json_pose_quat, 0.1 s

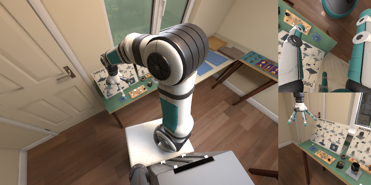R 471 219 314, 0 0 -100, 0 100 0, 158, tips 0 -90 147, 112 -36 130, 53 73 147, -53 73 147, -112 -36 130. Camera 10 171 906, 53 -14 -84, -24 -97 0
{"arm": {"position": [0.471, 0.219, 0.314], "rotation": [0.001, 0.000, -1.000, 0.001], "gripper": 0.158, "thumb": [0.000, -0.090, 0.147], "index": [0.112, -0.036, 0.130], "middle": [0.053, 0.073, 0.147], "ring": [-0.053, 0.073, 0.147], "little": [-0.112, -0.036, 0.130]}}

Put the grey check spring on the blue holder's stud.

{"arm": {"position": [0.472, 0.217, 0.312], "rotation": [0.001, -0.009, -1.000, 0.002], "index": [0.113, -0.037, 0.129], "little": [-0.113, -0.037, 0.129]}}
